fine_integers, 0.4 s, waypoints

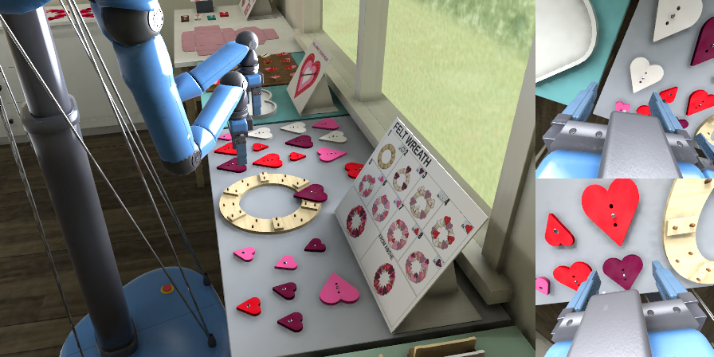R 371 57 50, 0 -1 -100, -22 -98 1, 94. L 501 272 95, 0 0 -100, 0 -100 0, 94. Base. Camera -75 -1221 795, 33 78 -53, 91 -41 -4
37052,5676,5013,31161,-3407,47,9400,50120,27242,9494,31416,0,-9,9400,0,0,0

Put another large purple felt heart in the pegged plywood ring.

36813,6286,4222,31237,-3425,-3,9400,50144,27203,9485,31418,-3,-11,9400,10,2,1
